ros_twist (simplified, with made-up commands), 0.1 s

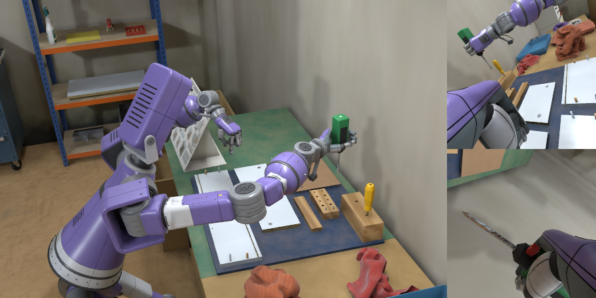R 802 -13 1160, 99 -12 -3, 12 99 -4, 0, tips 15 45 119, 20 57 120, 5 49 122, -11 54 120. L 440 280 1027, 2 -18 -98, -59 79 -16, 0, tips 21 -44 80, 18 -48 125, 6 -44 74, -10 -40 66. Base. Camera 131 -1402 1999, 14 86 -49, 98 -20 -6

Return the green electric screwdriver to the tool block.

right_twist: {linear: {x: 0.170, y: -0.091, z: -0.095}, angular: {x: -0.04, y: -0.02, z: -0.58}}
right_gripper: {position: 0.000}
right_thumb: {thumb_x: 0.000, thumb_y: 0.000, thumb_z: 0.000}
right_index: {index_x: 0.000, index_y: 0.000, index_z: 0.000}
right_middle: {middle_x: 0.000, middle_y: 0.000, middle_z: 0.000}
right_ring: {ring_x: 0.000, ring_y: 0.000, ring_z: 0.000}
left_twist: {linear: {x: 0.000, y: 0.000, z: 0.000}, angular: {x: 0.00, y: 0.00, z: 0.00}}
left_gripper: {position: 0.000}
left_thumb: {thumb_x: 0.000, thumb_y: 0.000, thumb_z: 0.000}
left_index: {index_x: 0.000, index_y: 0.000, index_z: 0.000}
left_middle: {middle_x: 0.000, middle_y: 0.000, middle_z: 0.000}
left_ring: {ring_x: 0.000, ring_y: 0.000, ring_z: 0.000}
cmd_vel: {linear: {x: 0.000, y: 0.000}, angular: {z: 0.00}}
